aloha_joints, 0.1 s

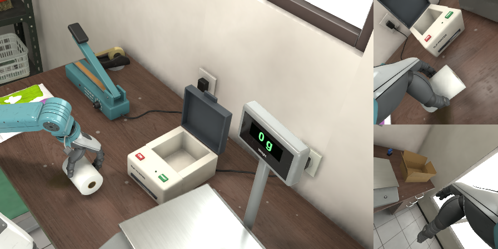R joints 121 13 -83 103 79 -97 89, 450 11 428, 0 0 -100, 100 0 0, 96, tips 15 -12 123, 21 106 124, 4 106 125. L joints -33 15 43 137 21 -94 48, 186 469 70, -10 -24 -97, -38 -89 26, 64, tips 16 -8 125, 21 -87 126, 5 -87 125. Torso joints 313. Camera 771 -192 1016, -30 69 -66, 89 46 8
[-0.578, 0.264, 0.749, 2.395, 0.366, -1.641, 0.842, 0.67, 0.016, -0.008, 0.125, 0.021, -0.087, 0.126, 0.005, -0.087, 0.125, 2.119, 0.225, -1.442, 1.800, 1.379, -1.694, 1.549, 1.00, 0.015, -0.012, 0.123, 0.021, 0.106, 0.124, 0.004, 0.106, 0.125, 0.313]

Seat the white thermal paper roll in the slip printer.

[-0.528, 0.344, 0.819, 2.431, 0.441, -1.767, 0.855, 0.51, 0.018, -0.044, 0.118, 0.021, -0.063, 0.122, 0.005, -0.072, 0.122, 2.118, 0.225, -1.443, 1.800, 1.379, -1.694, 1.549, 1.00, 0.015, -0.012, 0.123, 0.021, 0.106, 0.124, 0.004, 0.106, 0.125, 0.313]
